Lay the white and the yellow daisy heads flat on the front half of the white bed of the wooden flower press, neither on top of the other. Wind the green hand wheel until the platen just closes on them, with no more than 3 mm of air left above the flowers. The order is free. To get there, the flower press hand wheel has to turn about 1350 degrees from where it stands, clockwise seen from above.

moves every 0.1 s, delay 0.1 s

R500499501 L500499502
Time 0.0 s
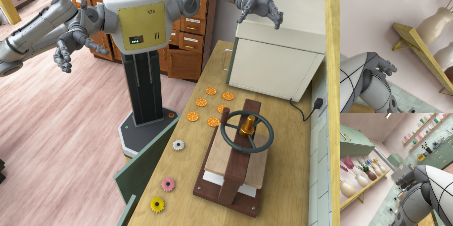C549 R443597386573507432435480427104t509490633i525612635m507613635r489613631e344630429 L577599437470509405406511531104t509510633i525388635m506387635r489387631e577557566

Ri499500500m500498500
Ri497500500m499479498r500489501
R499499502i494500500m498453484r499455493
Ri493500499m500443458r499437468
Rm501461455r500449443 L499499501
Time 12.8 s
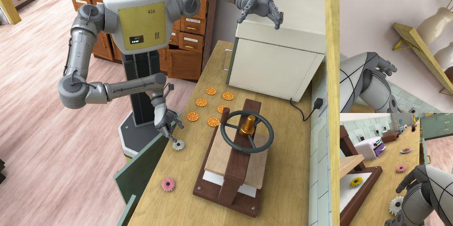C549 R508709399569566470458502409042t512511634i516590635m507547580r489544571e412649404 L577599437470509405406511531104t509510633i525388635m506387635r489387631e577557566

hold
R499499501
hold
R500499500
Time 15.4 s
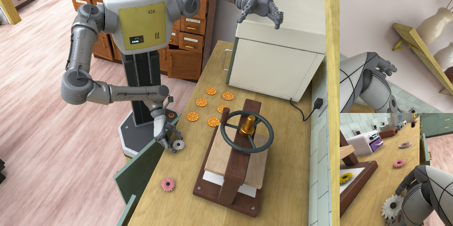C549 R507719391568567471458503409039t512511634i516586635m507547580r489544571e416642403 L577599437470509405406511531104t509510633i525388635m506387635r489387631e577557566

R500501500i500495500
Rt501503500i500495500
R501501500t501504500i500495500
Ri500495500
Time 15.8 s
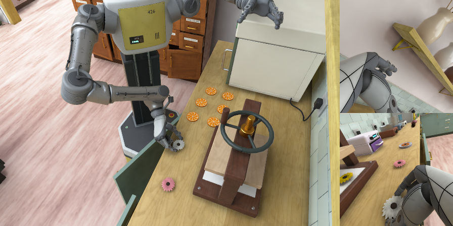C549 R508719391568567471458503409034t512513634i516578635m507547580r489544571e417642403 L577599437470509405406511531104t509510633i525388635m506387635r489387631e577557566

R500501500t501504500i500495500
Rt500502500i500498500
Rt500506500i500495499m500500498r500500499
Rt500507500m500500496r500500497
Rt501509500i501493499
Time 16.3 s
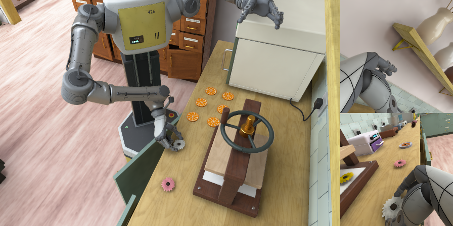C549 R508719391568567471458503409032t512513634i516576636m507547579r489544571e417642403 L577599437470509405406511531104t509510633i525388635m506387635r489387631e577557566

R500500500t501509500m500500497r500500497
R501492500t501509499m500500497r500500497
R504482499t500508500m500500497r500500497
R515472498t500508499m500500497r500501497
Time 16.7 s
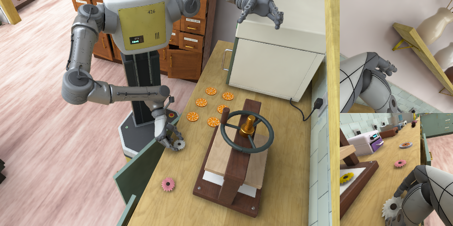C549 R509717390568567471458503409030t513516634i517575636m507547574r489544566e417640402 L578599437470509405406511531104t509510633i525388635m506387635r489387631e577557566

R527468496500498500500
R538474495t500507499i500493498m500501498r500501498
R543482492500498500500
R546492492500498500500
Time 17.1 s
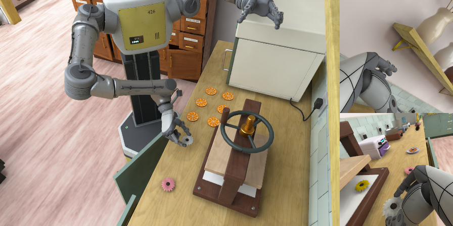C549 R519707388568567472459503409029t513516634i517575635m507547572r489545563e424634402 L577599437470509405406511531104t509510633i525388635m506387635r489387631e577557566

R544498492500498499500
R541501492499498499500
R537503491t500506499
R531505491t500506499
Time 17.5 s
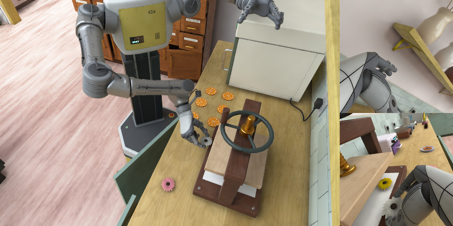C549 R538706385569567474462503408029t513516634i516574635m507548571r489545563e438636405 L578599437470509405406511531104t509510633i525388635m506387635r489387631e577557566

R525506491t500506499
R519507493t499506500
R513507495t499506500
R505505497t499506500
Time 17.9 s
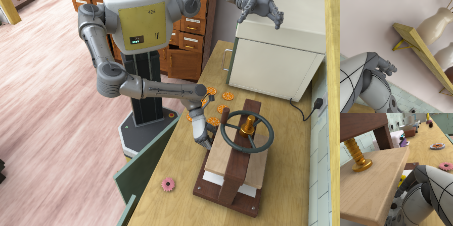C549 R551709381569567474462503407028t513517634i516574635m507548571r489545563e448639409 L578599437470509405406511531104t509510633i525388635m506387635r489387631e576557566

Rt499507499i501494499
Rt499507499
Rt499507499
Rt499507499
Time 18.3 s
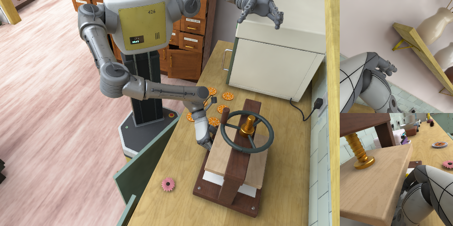C549 R552710380569567474462503407028t513517634i516574635m507548571r489545563e449641410 L577599437470509405406511531104t509510633i525388635m506387635r489387631e576557566

Rt499507499
Rt499506499
Rt499506499
R498500500t499506499
Rt499507499
Rt499507500
Rt499507500
Rt499503500i500497500
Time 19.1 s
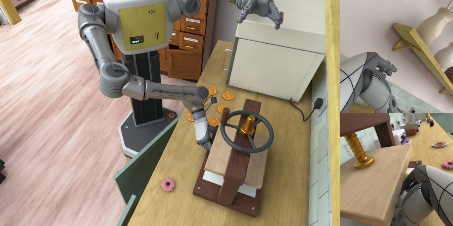C549 R552710380569567474462503407027t513517634i516573635m507548571r489545563e449641410 L577599437470509405406511531104t509510633i525388635m506387635r489387631e577557566

R499499500t500500499i500499500
Rt500499500i500501500
R499498501t500499500
R499497501t500499500i500501500
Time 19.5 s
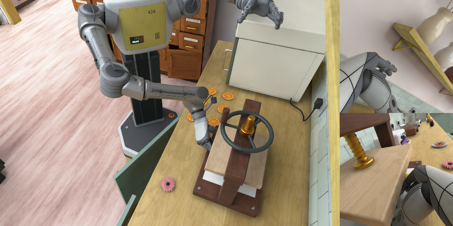C549 R552710380569567474462503407029t513516634i516574635m507548571r489545563e449641410 L577599437470509405406511531104t509510633i525388635m506387635r489387631e577557566

R499497501t500499500i500501500
R495495502t499496500i500505500
R489493505t499493500i500512500m500499504r500499504
R481489508t499493500i500513500m500500506r500499506
